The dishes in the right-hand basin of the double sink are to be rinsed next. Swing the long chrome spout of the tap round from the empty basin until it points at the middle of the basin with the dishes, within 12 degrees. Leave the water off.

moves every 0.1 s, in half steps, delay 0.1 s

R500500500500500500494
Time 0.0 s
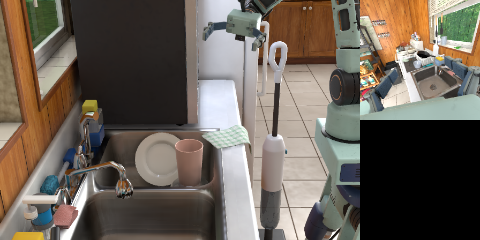C524 R532593590460513409409487538138e611536600

R492504493503502501500
R478508485510504501482
R460512474517506502500
R448518465523510503480
R437524458528512505500
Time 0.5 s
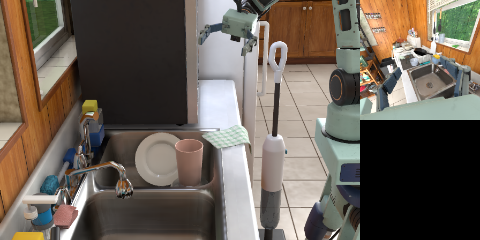C524 R525595586457521412410482540118e610535596

R430526453532512505476
R427526452532512505500
R427528452534512504477
R427528452534512504500
R425530453536512503478
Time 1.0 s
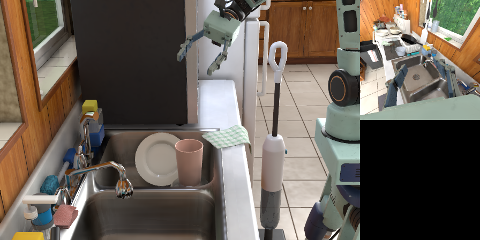C524 R506602573448543426415467541079e609532584

R425530453536512503500
R428532454536510503476
R431532454535508501500
R429532455537508500477
R429534455537508500500
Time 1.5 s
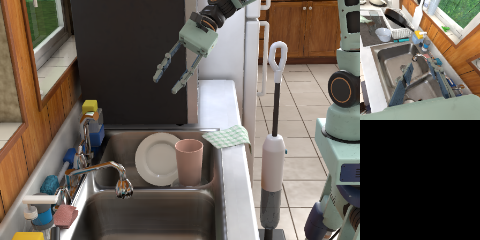C524 R486611560443564448418454534046e607532580

R429534455536508498477
R430534457534508499500
R430534457534506499500e429518492
R432534458533506497488e423524482
R432538460533506497500e418528461
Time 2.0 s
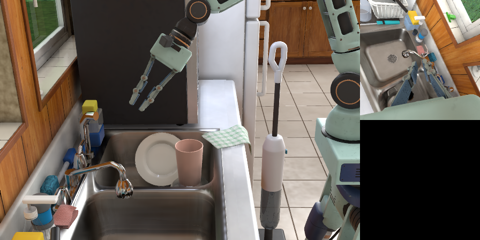C524 R467620548442577474418446521017e591536582

R431542459533504497487e416534444
R430546457533504497500e412544435
R428552458534502495500
R431558459532500496500
R434562461528500496500
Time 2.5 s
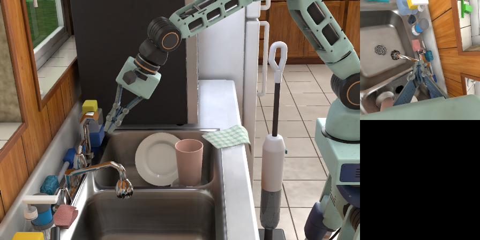C524 R448633536447585499416447506000e567547568

R444564465523498496500
R456560474518494499500
R470552483512494500500
R481538490507496501500
R491520496
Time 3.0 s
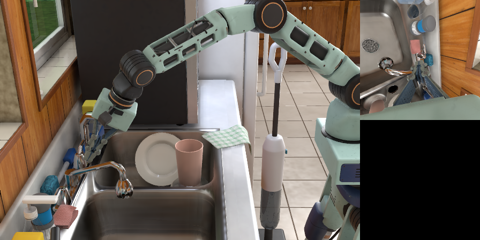C524 R436648528449585511414450494000e550565554

hold
hold
hold
R494518501
R487534501500498500500
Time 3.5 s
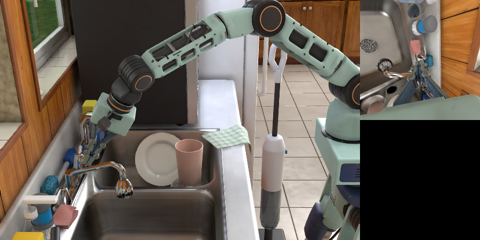C524 R435650527449585512414449493000e549567553

R483548498
R484552500
R493554504497498499500
R506550510
R520530519497498499500e504486519
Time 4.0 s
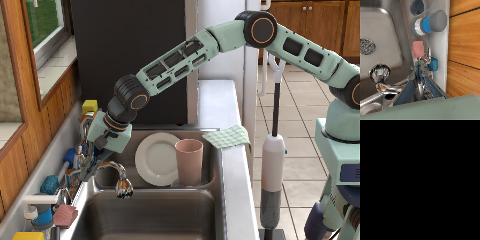C524 R432664528449586510414450492000e545573552

R531512522e514472524
R534502527497496499500
R536502530497496499500
R538502538496496498500
R541500548496494498500
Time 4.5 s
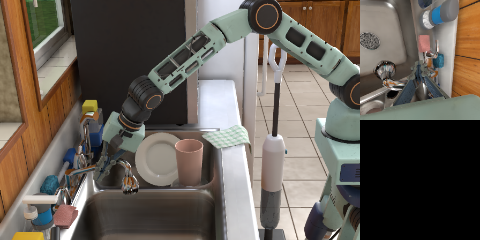C524 R441667535449586507414450491000e548566558

R539500556496494498500
R535500558498496497500
R529500559498496497500
R522500563496496498500
R516500565496496498500
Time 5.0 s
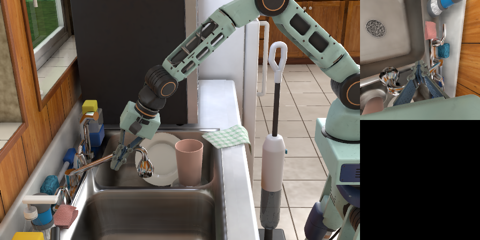C524 R450667551450587502414451488000e555557569

R511500568496496498500
R505502566
R499502567497498499500e504506560
R494500567497498499500
R488500569496498500500
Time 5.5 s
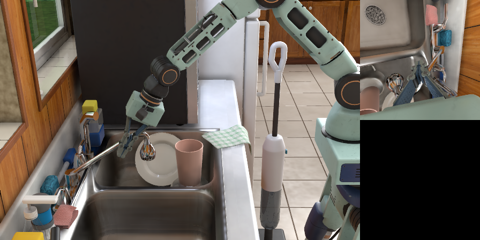C524 R452667569451587498414451487000e558556584

R484500557
R482500549498498501500
R484498537498498501500
R488500527498498501500
R493500513
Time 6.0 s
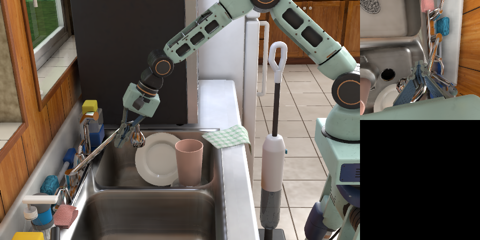C524 R448667583451587495414451487000e557560597

hold
hold
hold
R500500500
R507490496
R519474489
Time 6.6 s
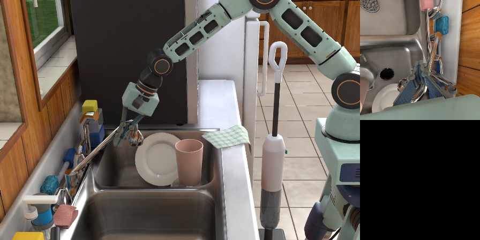C524 R447666584451587494414450486000e557561598

R530452483
R537434484
R541420488499500498540e555454496
R543410494499500498540e561456498
R539408496499500498540e560458496
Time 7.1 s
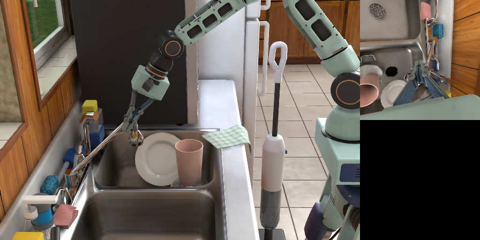C524 R457650580450587494414450487002e568551596

R534414499499500498540e554466495
R526430501499500498540e544474493
R520444503500500500540e533482493
R513462502502500499540
R505486502499500498540
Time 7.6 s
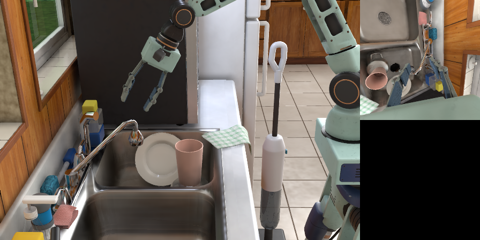C524 R464630580450587494414450487069e582542594

R500498500499500498540
R498502501500500500540
R499500498500500500533
hold
hold
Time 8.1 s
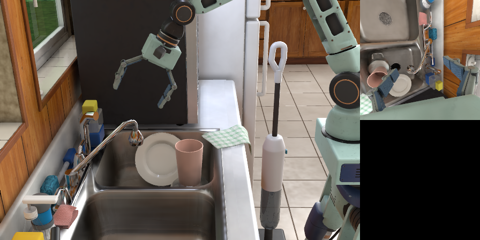C524 R465629580451587494414451487137e583542594

hold
hold
hold
hold
hold
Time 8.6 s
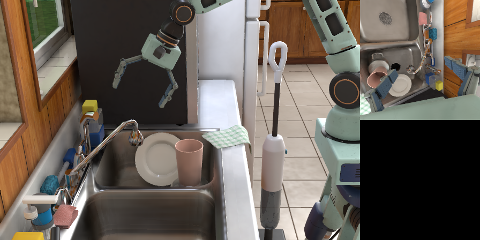C524 R465629580451587494414451487138e582542594

hold
hold
hold
hold
hold
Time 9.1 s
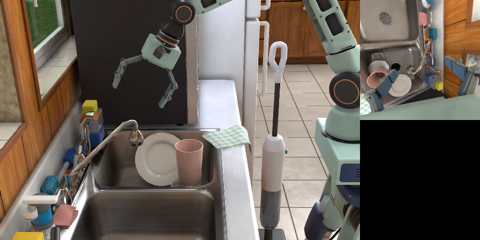C524 R465629580451587494414451487138e582542594

done
